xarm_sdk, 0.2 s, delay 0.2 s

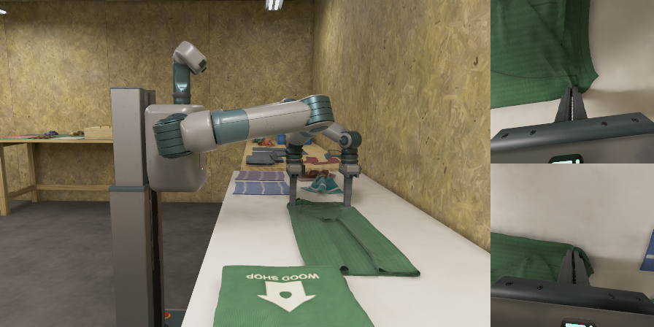R 474 135 817, 0 0 -100, 0 100 0, 4. L 696 131 817, 0 0 -100, 0 100 0, 4. Base. Camera 295 -1275 1206, -1 99 -16, 100 1 0
right.set_servo_cartesian([474.4, 134.6, 816.8, -180.0, 0.1, 179.8])
right.set_gripper_position(28)
left.set_servo_cartesian([695.6, 130.9, 817.2, -179.8, 0.1, -179.8])
left.set_gripper_position(27)
base.move(0.0, 0.0, 0.0)

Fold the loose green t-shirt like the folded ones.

right.set_servo_cartesian([474.0, 129.9, 831.8, -179.6, 0.1, 179.8])
right.set_gripper_position(0)
left.set_servo_cartesian([695.1, 125.7, 832.0, -179.6, 0.1, -180.0])
left.set_gripper_position(0)
base.move(-0.1, 0.2, 0.0)
